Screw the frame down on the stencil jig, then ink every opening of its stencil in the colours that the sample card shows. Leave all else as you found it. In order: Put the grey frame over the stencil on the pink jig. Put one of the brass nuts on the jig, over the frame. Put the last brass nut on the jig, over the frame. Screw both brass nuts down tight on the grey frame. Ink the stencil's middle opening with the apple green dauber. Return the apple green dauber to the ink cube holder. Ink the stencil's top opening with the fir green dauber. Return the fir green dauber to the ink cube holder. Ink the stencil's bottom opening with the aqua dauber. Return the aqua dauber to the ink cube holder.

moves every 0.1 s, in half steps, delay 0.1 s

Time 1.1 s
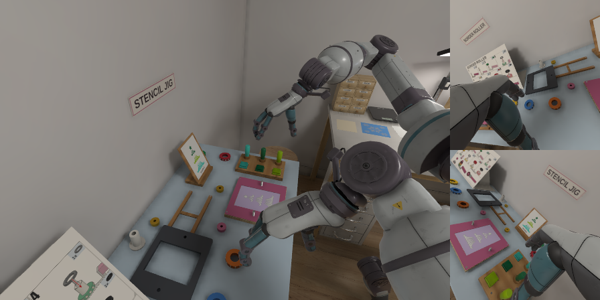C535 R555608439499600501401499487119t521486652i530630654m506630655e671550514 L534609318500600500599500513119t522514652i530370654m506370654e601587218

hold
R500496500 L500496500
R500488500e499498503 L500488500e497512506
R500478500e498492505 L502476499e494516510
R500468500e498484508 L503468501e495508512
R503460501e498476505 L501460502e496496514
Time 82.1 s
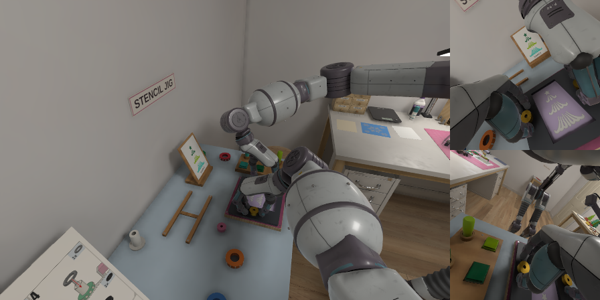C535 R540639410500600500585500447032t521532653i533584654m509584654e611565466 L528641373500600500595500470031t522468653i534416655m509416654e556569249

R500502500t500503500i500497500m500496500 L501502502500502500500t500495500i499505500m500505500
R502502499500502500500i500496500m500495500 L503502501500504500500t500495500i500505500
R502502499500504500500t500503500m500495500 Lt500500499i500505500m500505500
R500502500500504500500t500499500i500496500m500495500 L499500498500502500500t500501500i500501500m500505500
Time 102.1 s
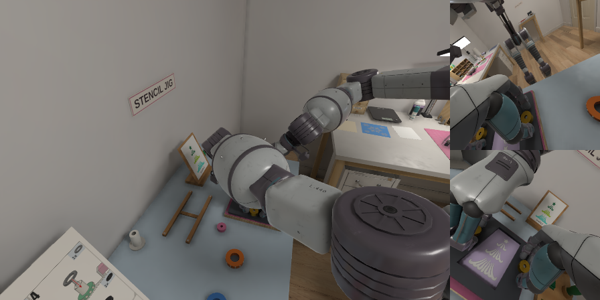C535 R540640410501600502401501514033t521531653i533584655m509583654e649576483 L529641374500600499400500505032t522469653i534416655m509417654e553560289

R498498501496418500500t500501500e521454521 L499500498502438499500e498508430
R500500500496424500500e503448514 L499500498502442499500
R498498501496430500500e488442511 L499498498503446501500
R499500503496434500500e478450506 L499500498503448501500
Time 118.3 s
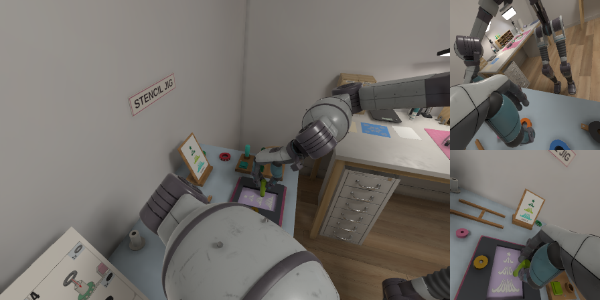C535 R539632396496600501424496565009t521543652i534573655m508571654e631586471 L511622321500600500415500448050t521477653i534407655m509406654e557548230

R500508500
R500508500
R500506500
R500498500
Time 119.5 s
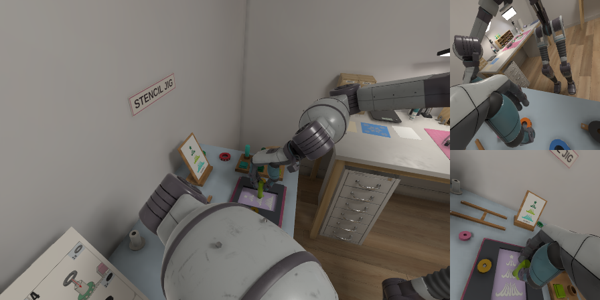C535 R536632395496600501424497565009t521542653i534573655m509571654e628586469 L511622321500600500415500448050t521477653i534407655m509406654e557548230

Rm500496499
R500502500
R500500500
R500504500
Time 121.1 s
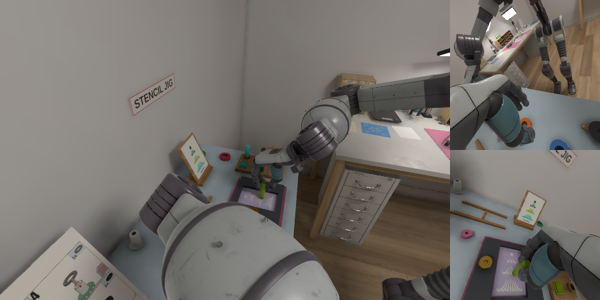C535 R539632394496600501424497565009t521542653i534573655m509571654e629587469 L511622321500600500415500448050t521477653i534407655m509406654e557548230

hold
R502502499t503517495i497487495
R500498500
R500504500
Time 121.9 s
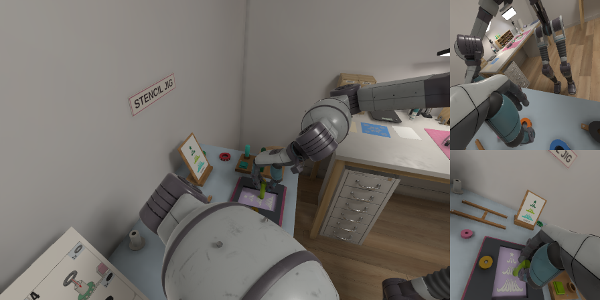C535 R539632394496600501424496565009t521542653i534573654m509571654e629586469 L511622321500600500415500448050t521477653i534407655m509406654e557548230

R499490498
R496488489
R494490481
R496496484
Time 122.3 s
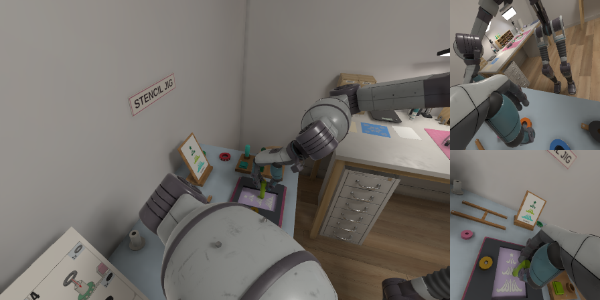C535 R538630393496600501424497565009t521542653i534573654m509571654e628586469 L511622321500600500415500448050t521477653i534407655m509406654e557548230

R498500492
Rt503516495
hold
hold
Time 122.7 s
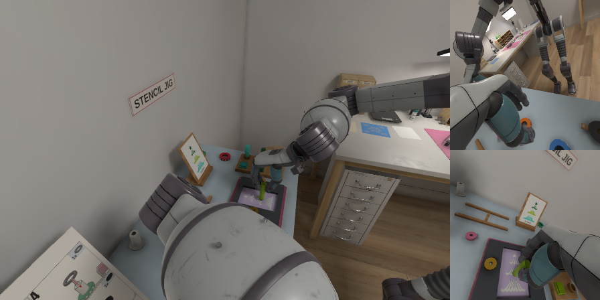C535 R538630391496600501424497565009t521542653i534573654m509571654e626587467 L511622321500600500415500448050t521477653i534407655m509406654e557548230

R500506500501500497500
R499512498500500496500
R499514498
R498512501
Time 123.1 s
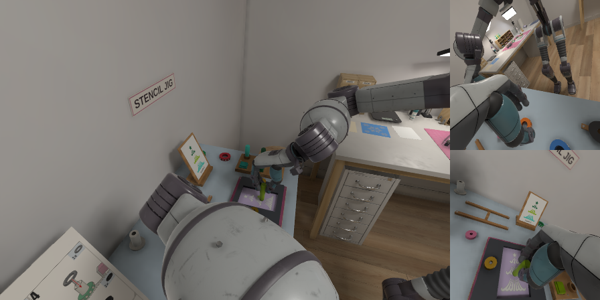C535 R538631391498600501424498564009t521542653i534573654m509571654e626587467 L511622321500600500415500448050t521477653i534407655m509406654e557548230

R500508500
R500506500
R500502500
R500498500
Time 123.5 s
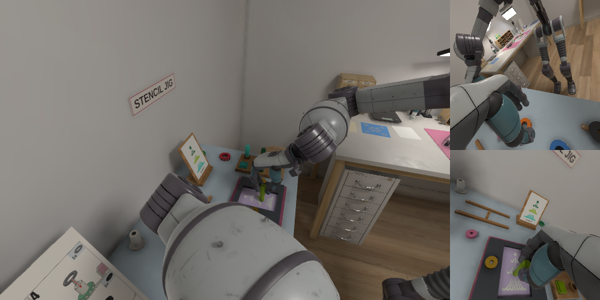C535 R538632391498600501424498565009t521542653i534572654m509571654e626588466 L512622321500600500415500448050t521477653i534407655m509406654e557548230

R500502500
R500508500
hold
hold
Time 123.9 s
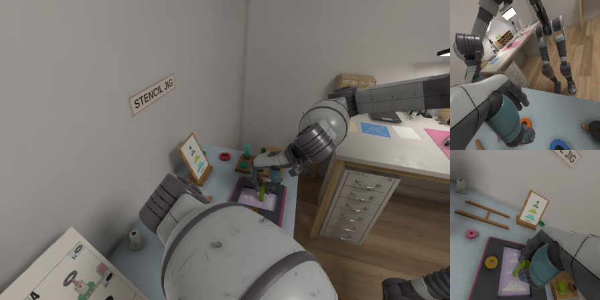C535 R537632391498600501424498565009t521542653i534572654m509571654e626588466 L511622321500600500415500448050t521477653i534407655m509406654e557548230

R500498500
R498490501
R493488504
R489492509e495488503
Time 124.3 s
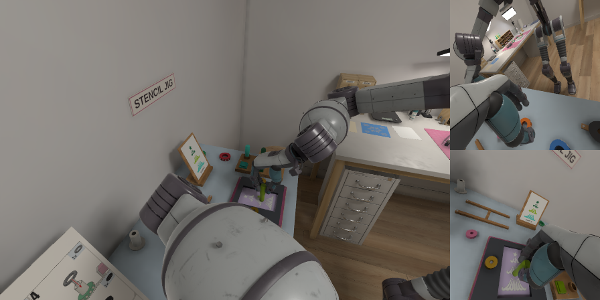C535 R538631391498600501424498564009t521542653i534572654m509571654e626588466 L511623321500600500415500448050t521477653i534407655m509406654e557548230

R492502507e497492502
R497510502
R500514500
R500512500
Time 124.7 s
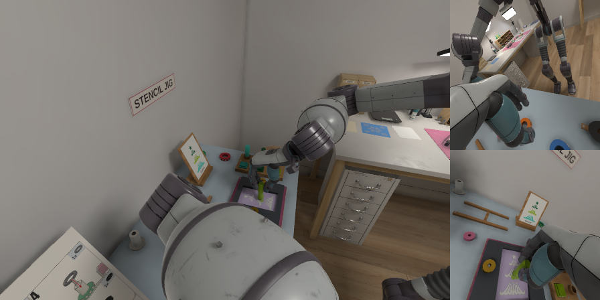C535 R536631392499600501424498565009t521542653i534572654m509571654e625587467 L511622321500600500415500448050t521477653i534407655m509406654e557548230

R500508500
hold
R500502500
R500498500
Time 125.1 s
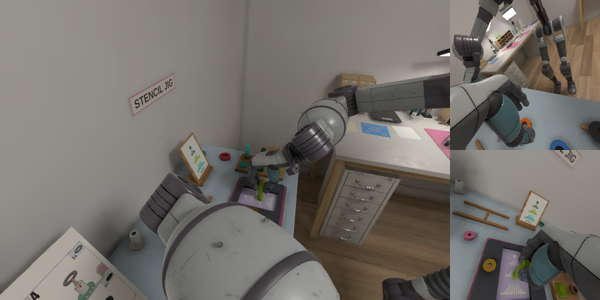C535 R536632392498600501424498565009t521542653i534572654m509571654e626587467 L511622321500600500415500448050t521477653i534407655m509406654e557548230

R500504500
R500508500
R502508499
R502506499
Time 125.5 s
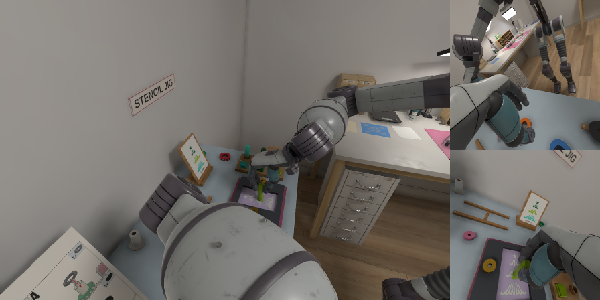C535 R536632392498600501424498565009t521542653i534572654m509571654e626587467 L511622321500600500415500448050t521477653i534407655m509406654e557548230

R499498498
R500484500
R505458509
R514436524e508464523
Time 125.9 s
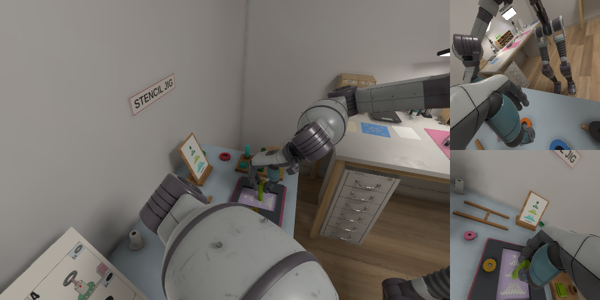C535 R536631392498600501424498564009t521542653i534572654m509571654e625587467 L511623321500600500415500448050t521477653i534407655m509406654e557548230

R531450556e542458546
R548478586e579458563
R560500604e604458570
R561500605e612450568
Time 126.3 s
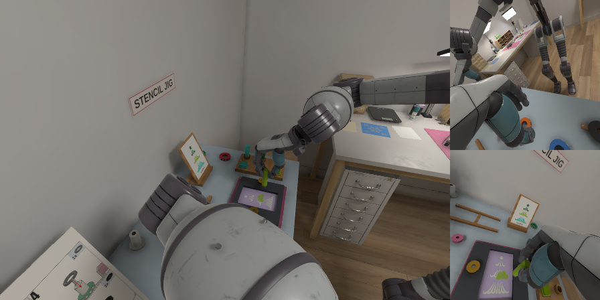C535 R542622402498600501424498564009t521542653i534572654m509571654e634580475 L511623321500600500415500448050t521477653i534407655m509406654e557548230

R562502603e614444560
R556506597e609442551
R543522572
R527536544
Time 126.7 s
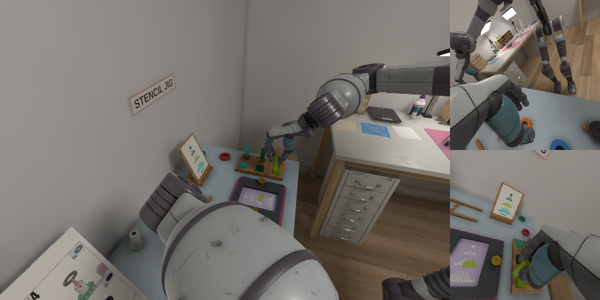C535 R554622423498600501424498564009t521542653i534572654m509571654e657569488 L511622321500600500415500448050t521477653i534407655m509406654e557548230

R511532519499502498500t504514496i497489496m500497499
R502518508
R500512500t504515496
R500512500t503510497i498491496m501499499
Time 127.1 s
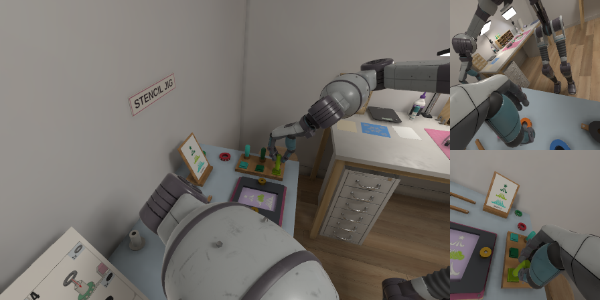C535 R558628429499600500424499565010t522542653i533573655m509571654e664567490 L511622321500600500415500448050t521477653i534407655m509406654e557548230

hold
Rt503512496i498490496m500498499
Rt503517495i498487496m500495499
Rt503523492i498485495m499493497
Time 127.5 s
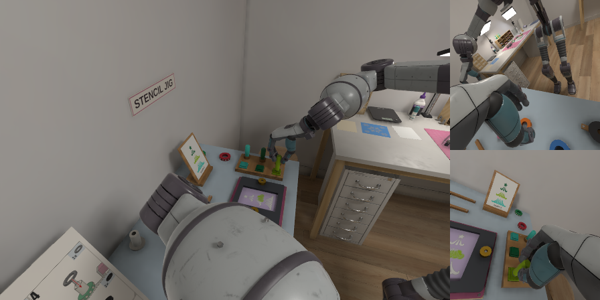C535 R558629429499600501424498565010t522542653i533573654m509571654e664567490 L511622321500600500415500448050t521477653i534407655m509406654e557548230

R500500500t503524491i497484494m500492496
R500496500t503523492m500493497
R500490500t503522492i497485494
R498482497
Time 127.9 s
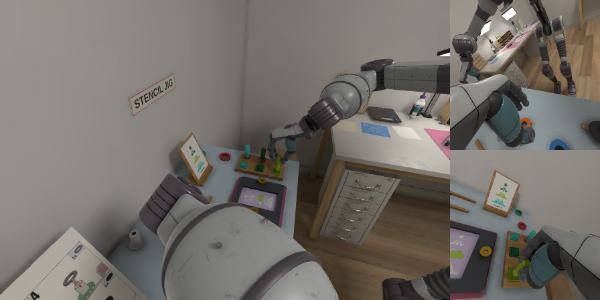C535 R558628429499600501424499565009t522542652i533573654m509570654e664567490 L511623321500600500415500448050t521477653i534407655m509406654e557548230

R488472484t503520493m500494497
R477466467t503519494i498486495
R462476444
R449490425t502519494m499495498e412540462
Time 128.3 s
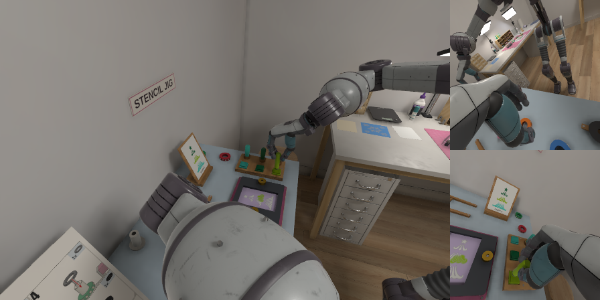C535 R556623426499600501424499565009t522542652i534573654m509571654e660568489 L511622321500600500415500448050t521477653i534407655m509406654e557548230

R443498415t502518494i497487495e402544452
R441498416e402540447
R444500417t503517495m500495498
R445500418501498502500
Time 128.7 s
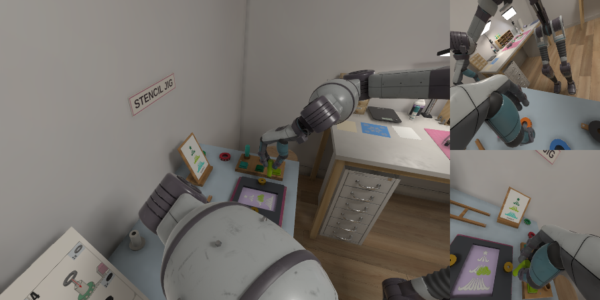C535 R545622410499600500424499565009t522542653i534573654m509571654e641576480 L511623321500600500415500448050t521477653i534407655m509406654e557548230

R452512426
R462526441t502517495
R479538466e473522472
R493540488e494514490
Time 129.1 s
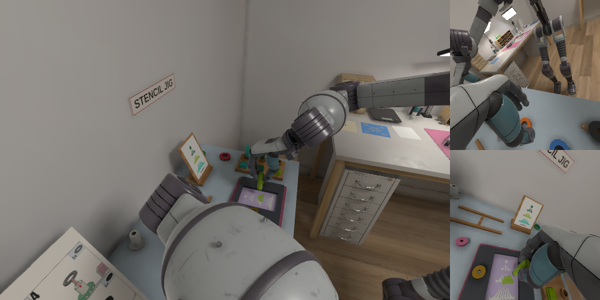C535 R535624395499600501424499565009t522542653i534573654m509571654e626584468 L511623321500600500415500448050t521477653i534407655m509406654e557548230

R500528500e503508498
Rt502516495i497488496m500496498
Rt502515495
hold
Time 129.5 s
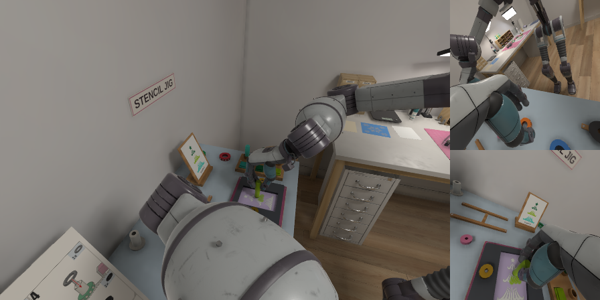C535 R534630393498600501424498565009t522542653i534573654m509571654e625586467 L511622321500600500415500448050t521477653i534407655m509406654e557548230

R500502500
R501508502502500499500
R501512502501500497500
R501514502
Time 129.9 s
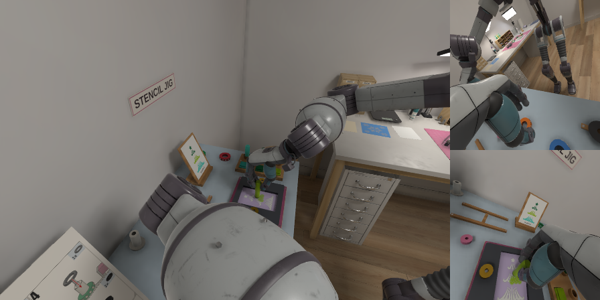C535 R534630393499600501424498565010t522542653i533573655m509571654e625586467 L511622321500600500415500448050t521477653i534407655m509406654e557548230

R500512500
hold
Rt502517495
R500502500i498487495
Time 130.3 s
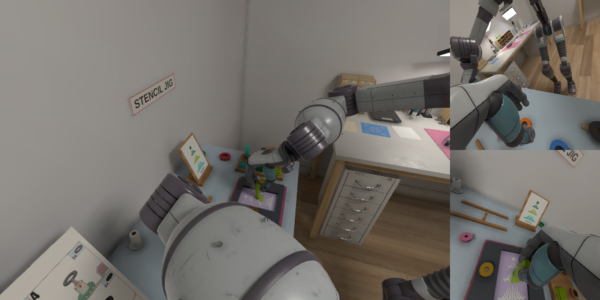C535 R534632394499600501424499565010t522542653i533573654m509571654e625587467 L511622321500600500415500448050t521477653i534407655m509406654e557548230

R500498500t502518494m500495498
R500502500
R500508500
hold
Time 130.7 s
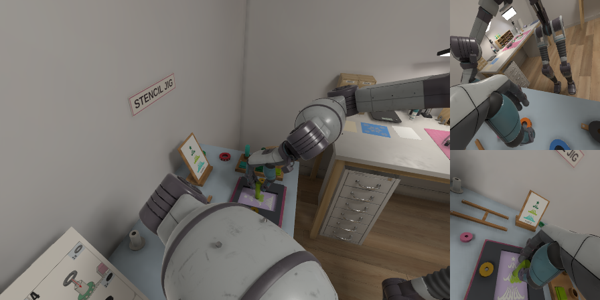C535 R534632394500600501424499565009t521542653i534573654m509571654e625587467 L511623321500600500415500448050t521477653i534407655m509406654e557548230

hold
R500498500
R499490498
R495488491
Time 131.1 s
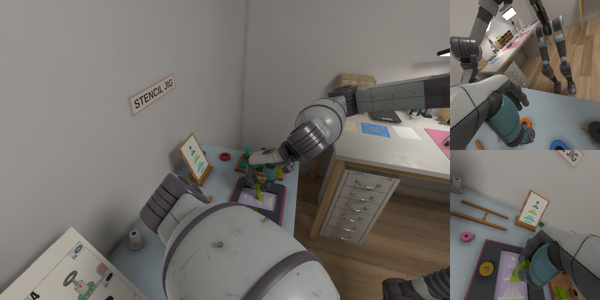C535 R534632394500600501424499565009t521542653i534573654m509571654e625587467 L511622321500600500415500448050t521477653i534407655m509406654e557548230

R494492485
R497502486
R499510494
R500514500t503517495m500495498e499500498
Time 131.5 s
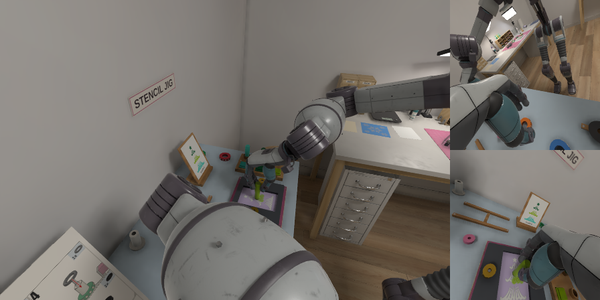C535 R533630391500600501424499565009t521542653i534573654m509571654e624587465 L511622321500600500415500448050t521477653i534407655m509406654e557548230

R500512500e500498500
R500508500
hold
R500502500
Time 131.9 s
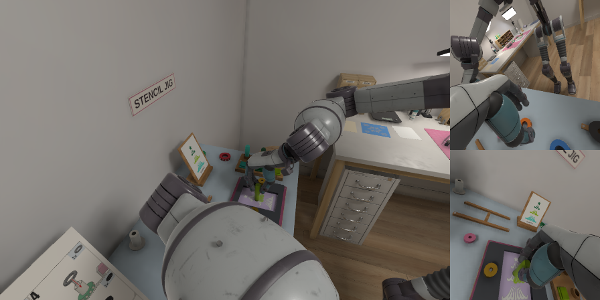C535 R533632391499600501424499565009t522542653i534572654m509571654e624587465 L511622321500600500415500448050t521477653i534407655m509406654e557548230

R500498500
R500502500
R500508500
hold
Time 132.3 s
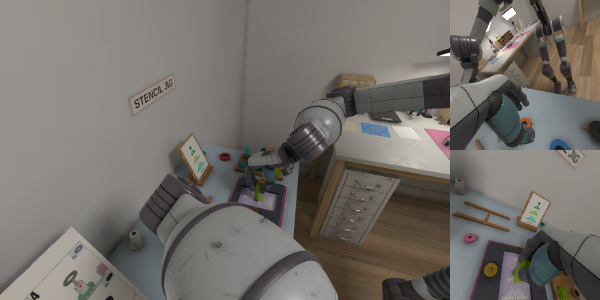C535 R533632391500600501424499565009t522542653i534572654m509571654e624587465 L511623321500600500415500448050t521477653i534407655m509406654e557548230

Rt503516495m500496499
R500498500
R502490499
R505488493
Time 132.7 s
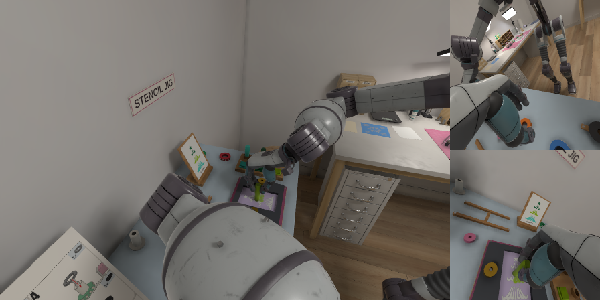C535 R533632391499600501424499565010t522542653i534572654m509571654e624587465 L511622321500600500415500448050t521477653i534407655m509406654e557548230

R510492485
R509502488t503515495m500497498
R504510495i497488496
R500514500
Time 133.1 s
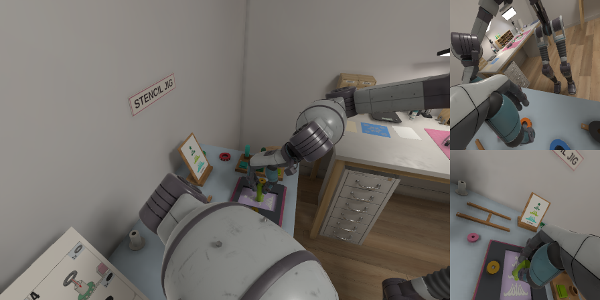C535 R535630389499600501424499564010t522542653i534572654m509571654e623588465 L511622321500600500415500448050t521477653i534407655m509406654e557548230

R500514500
Rt503517495i497487495m500496498
Rm500495499
R500502500t503519494i497486494m499495498
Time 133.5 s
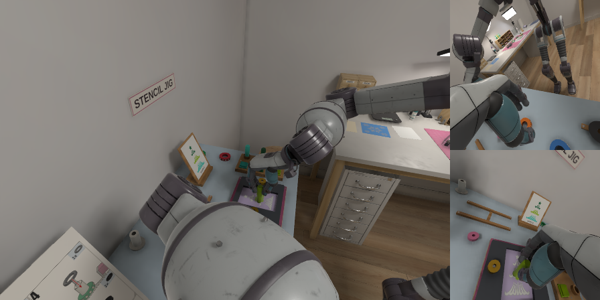C535 R535632389499600501424499565010t522542653i534573654m509571654e623588464 L511622321500600500415500448050t521477653i534407655m509406654e557548230

R500498500i497486495
R498502501m500495498
R500508500
hold
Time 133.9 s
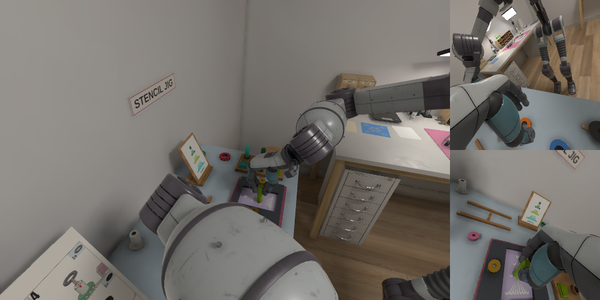C535 R535632389500600501424499565009t522542653i533573654m509571654e623588464 L511623321500600500415500448050t521477653i534407655m509406654e557548230

R502506499
R500498500e497492502
R500490500t503518495i498486495
R505488497
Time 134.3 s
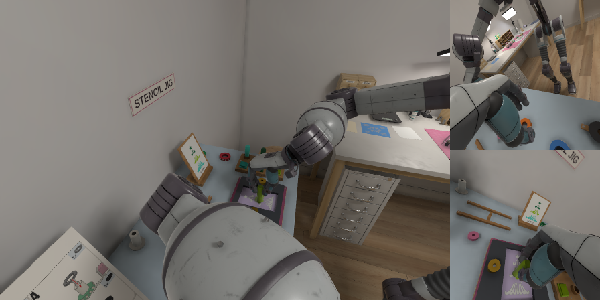C535 R535632389499600501424499565010t522542653i533573655m509571654e623588464 L511622321500600500415500448050t521477653i534407655m509406654e557548230

R512492493
R510502494t502516495i497487495m500496498
R505510497t502514495i497488495m500497498
R500514500t502513496i497489496m500497499
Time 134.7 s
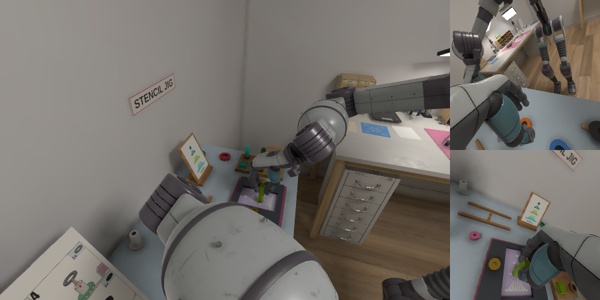C535 R537630388499600501424499565010t522542653i534573655m509571654e623588465 L511622321500600500415500448050t521477653i534407655m509406654e557548230

R498514501
Rt502515496i498488496
Rt502516495m500496498
R500502500
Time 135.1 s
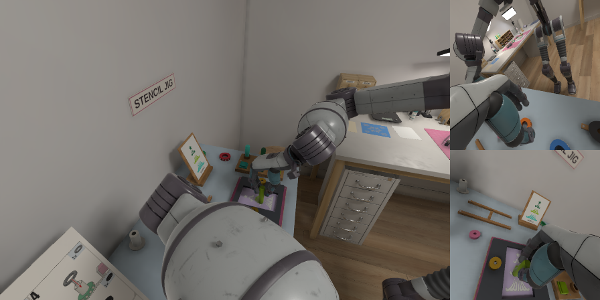C535 R537632388499600501424499565010t522542653i534573654m509571654e624588464 L511622321500600500415500448050t521477653i534407655m509406654e557548230

R500498500t503515495
R500502500
R500508500
hold
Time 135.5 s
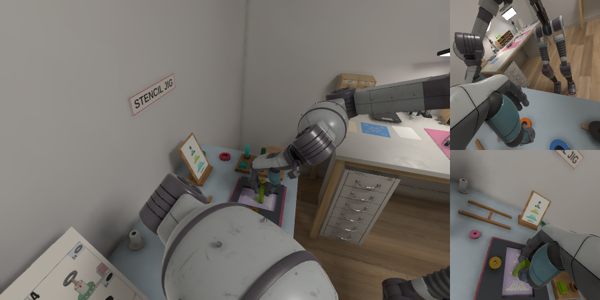C535 R537632388500600501424499565010t522542653i534573654m510571654e624588464 L511623321500600500415500448050t521477653i534407655m509406654e557548230

Rt503516495i497487495
R500498500t503517495
R499490498t503518495
R495488491
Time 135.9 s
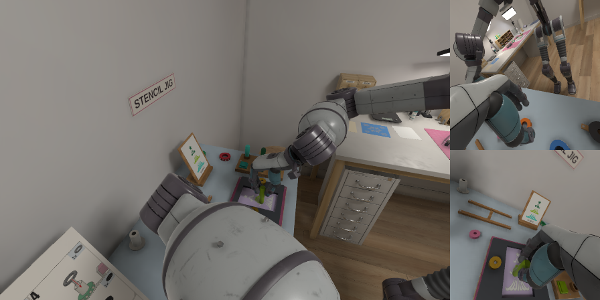C535 R537632388499600501424499565010t522542653i534572654m510571654e624589464 L511622321500600500415500448050t521477653i534407655m509406654e557548230

R491492484m499495498
R493502488
R497510495t503516495m500496499e494498497
R500514500t503512496i497489496m500497499
